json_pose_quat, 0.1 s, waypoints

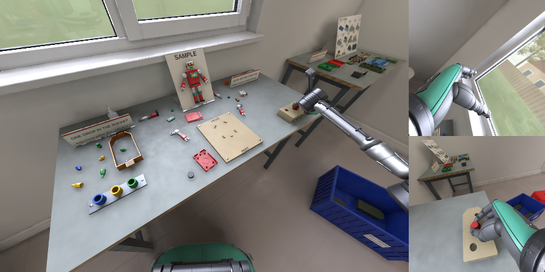R 712 -481 62, 69 4 -72, 5 -100 0, 6, tips 15 32 124, 15 62 126, 7 45 63, -10 42 56, -22 41 51. L 396 397 528, 85 53 -2, 53 -85 -4, 96, tips 15 12 123, 21 -106 124, 4 -106 125, -13 -107 122, -28 -104 102. Base. Head -2 36. Camera 183 -4 456, 66 -3 -75, -4 -100 1
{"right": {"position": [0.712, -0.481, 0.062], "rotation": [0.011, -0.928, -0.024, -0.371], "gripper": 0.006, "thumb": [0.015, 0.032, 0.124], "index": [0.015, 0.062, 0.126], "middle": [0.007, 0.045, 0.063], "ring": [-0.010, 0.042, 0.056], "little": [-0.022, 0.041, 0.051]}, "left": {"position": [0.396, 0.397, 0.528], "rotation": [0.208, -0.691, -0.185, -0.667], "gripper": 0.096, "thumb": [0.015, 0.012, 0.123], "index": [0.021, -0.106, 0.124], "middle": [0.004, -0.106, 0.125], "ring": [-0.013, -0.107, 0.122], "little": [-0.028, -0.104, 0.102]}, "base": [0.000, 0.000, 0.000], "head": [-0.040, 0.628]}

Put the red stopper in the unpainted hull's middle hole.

{"right": {"position": [0.712, -0.481, 0.055], "rotation": [0.009, -0.928, -0.027, -0.370], "gripper": 0.011, "thumb": [0.015, 0.029, 0.124], "index": [0.015, 0.065, 0.126], "ring": [-0.010, 0.041, 0.056], "little": [-0.021, 0.041, 0.051]}, "left": {"rotation": [0.207, -0.693, -0.183, -0.666]}, "base": [0.000, 0.000, 0.001]}
